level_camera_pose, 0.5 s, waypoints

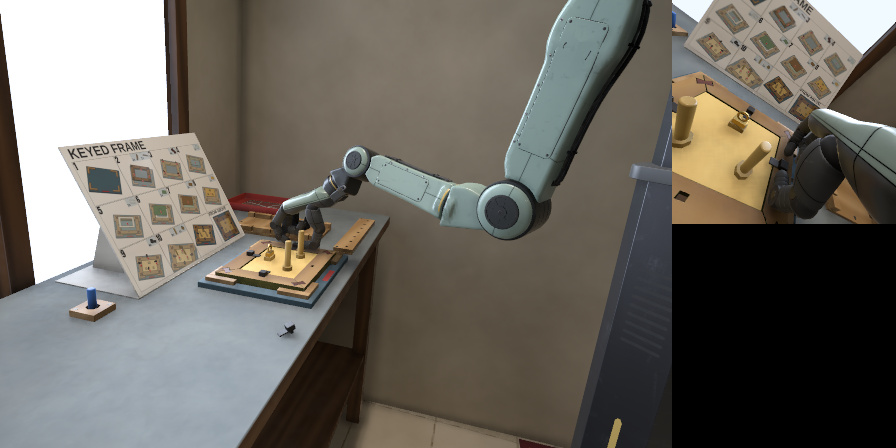R -74 357 1010, -10 99 4, -92 -11 37, 15, tips 22 32 129, 23 79 131, 8 53 85, -13 48 77. Base. Camera 374, 2 28 96, 100 -7 0
R481589503490599504408489537015t500500500i500500500m500500500r500500500 B500500500

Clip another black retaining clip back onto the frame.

R486588500493600502406493535013t500501500m499500504r500500502
